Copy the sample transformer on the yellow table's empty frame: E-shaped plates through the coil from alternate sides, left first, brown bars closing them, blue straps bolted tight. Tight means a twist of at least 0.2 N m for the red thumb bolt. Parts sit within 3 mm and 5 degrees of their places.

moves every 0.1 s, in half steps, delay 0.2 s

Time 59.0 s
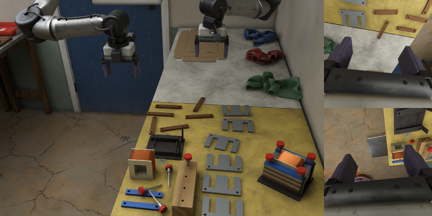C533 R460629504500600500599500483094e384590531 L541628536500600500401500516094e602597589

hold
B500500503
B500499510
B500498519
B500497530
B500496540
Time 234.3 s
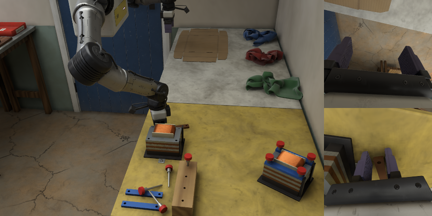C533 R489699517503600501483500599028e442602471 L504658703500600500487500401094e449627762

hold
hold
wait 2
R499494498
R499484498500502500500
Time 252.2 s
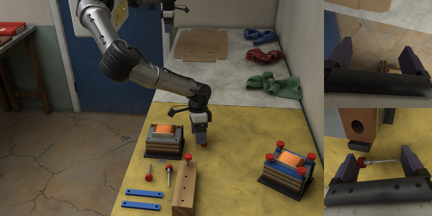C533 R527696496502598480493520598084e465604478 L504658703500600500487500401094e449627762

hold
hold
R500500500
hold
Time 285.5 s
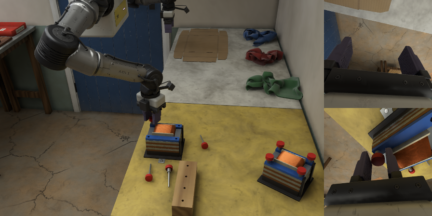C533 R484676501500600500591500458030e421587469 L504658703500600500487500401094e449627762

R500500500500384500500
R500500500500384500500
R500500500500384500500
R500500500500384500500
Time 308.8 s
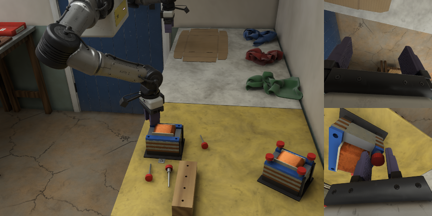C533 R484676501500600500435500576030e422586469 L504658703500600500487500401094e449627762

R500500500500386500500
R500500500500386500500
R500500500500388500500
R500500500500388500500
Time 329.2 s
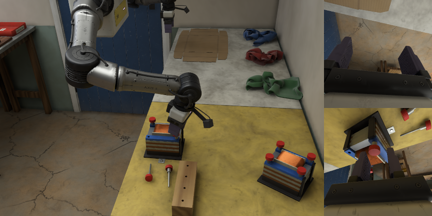C533 R505669475482598509464502407036e433601470 L504658703500600500487500401094e449627762

R501500508496472482500
R502500504497482488500
hold
R500498500
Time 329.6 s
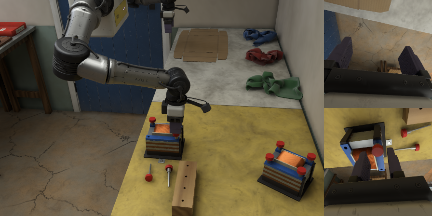C533 R505669477498600501491500400036e429596469 L504658703500600500487500401094e449627762

hold
hold
R500504500
R500508500
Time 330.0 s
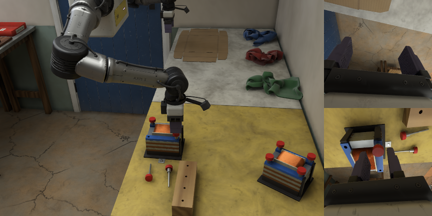C533 R505668477500600500493500400036e428595469 L504658703500600500487500401094e449627762

R500516500
R500520500
R498524501
R498522501
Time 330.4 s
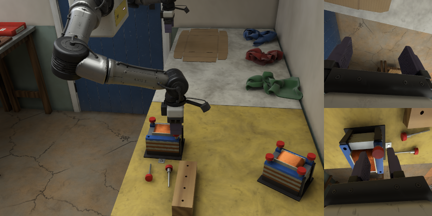C533 R505671477500600500493500400036e429597469 L504658703500600500487500401094e449627762

R500518500
R502512499
hold
hold
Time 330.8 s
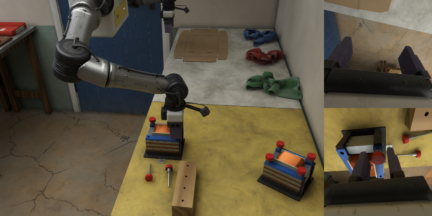C533 R505675477500600500493500400036e430599469 L504658703500600500487500401094e449627762

R500500500500500500464
hold
R500500500
hold
hold
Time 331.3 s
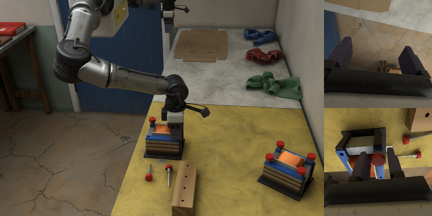C533 R505675477500600500493500400028e430599469 L504658703500600500487500401094e449627762

hold
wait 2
R500500500500544500500
R500500500500590500500
R500500500500614500500
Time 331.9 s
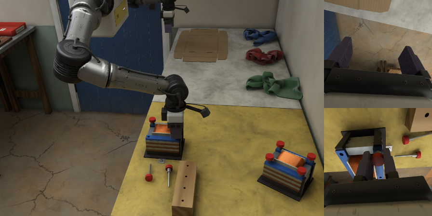C533 R505675477500600500491500400023e430599469 L504658703500600500487500401094e449627762

R500500500500614500500
R500500500500614500500
R500500500500616500500
R500500500500616500500e502494499
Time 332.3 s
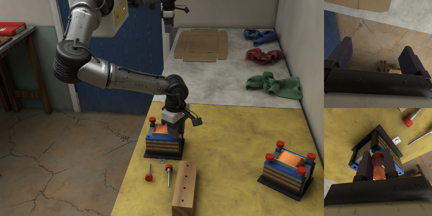C533 R505675477500600500423500436023e429599469 L504658703500600500487500401094e449627762

R500500500500614500500
R501500502500616500500
R501500502500616500500
R501500502500614500500
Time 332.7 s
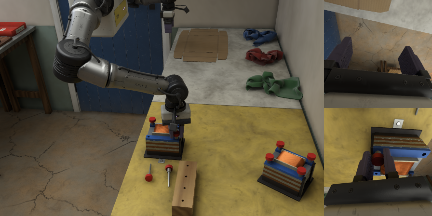C533 R505675477500600500401500513023e430599469 L504658703500600500487500401094e449627762

R501500502500614500500
R501500502500616500500
R501500502500616500500
R500500500500616500500
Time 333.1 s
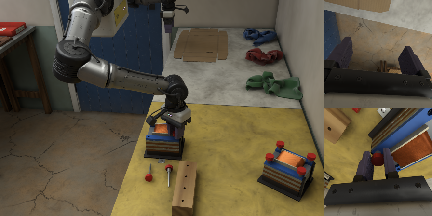C533 R505675477500600500442500581023e429599469 L504658703500600500487500401094e449627762

R500500500500614500500
R500500500500614500500
R502500499500614500500
R502500499500614500500
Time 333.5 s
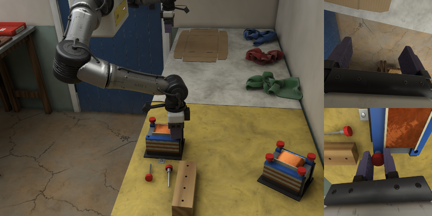C533 R505675477500600500520500598023e429599469 L504658703500600500487500401094e449627762

R502500499500616500500
R500500500500616500500
R500500500500616500500
R500500500500614500500
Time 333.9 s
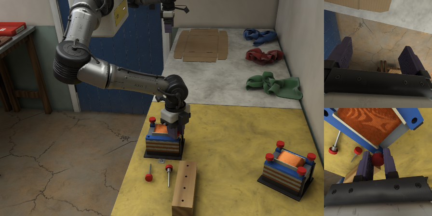C533 R505675477500600500585500552023e429600470 L504658703500600500487500401094e449627762

R500500500500616500500
R500500500500616500500
R500500500500614500510
R500500500500614500507e504492498
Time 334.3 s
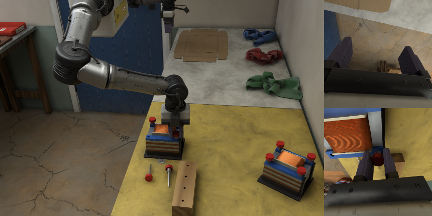C533 R505675477500600500596500473023e429600470 L504658703500600500487500401094e449627762

R500500500500608500500
R500500500500570500500
hold
hold
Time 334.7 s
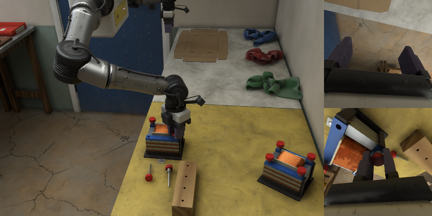C533 R505675477500600500550500414029e429599469 L504658703500600500487500401094e449628762

hold
hold
hold
R500500500500454500500
R500500500500410500500
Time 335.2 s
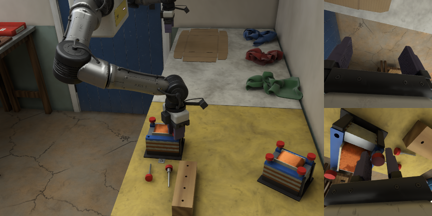C533 R505676477500600500546500411030e429599469 L504658703500600500487500401094e449627762

R500500500500388500500
R500500500500386500500
R500500500500384500500
R500498500500384500500
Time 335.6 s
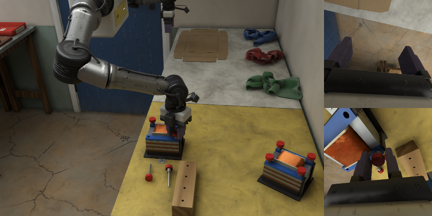C533 R505676477500600500593500463030e429599469 L504658703500600500487500401094e449627762

R500498500500386500500
R499500498500386500500
R500500500500386500500
R500500500500386500500
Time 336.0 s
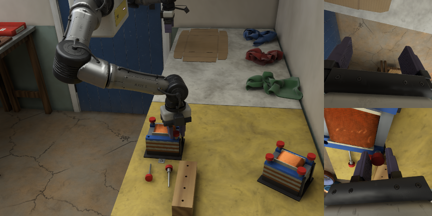C533 R505675477500600500590500543030e429599469 L504658703500600500487500401094e449627762

R500500500500384500500
R500500500500386500500
R500500500500384500500
R500500500500386500500
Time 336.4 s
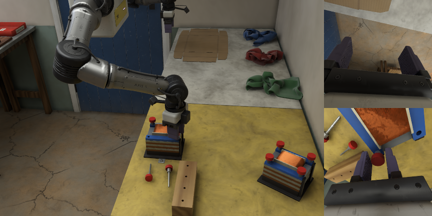C533 R505675477500600500530500595030e429599469 L504658703500600500487500401094e449627762

R500500500500384500500
R500500500500386500500
R500500500500386500500
R500500500500384500500
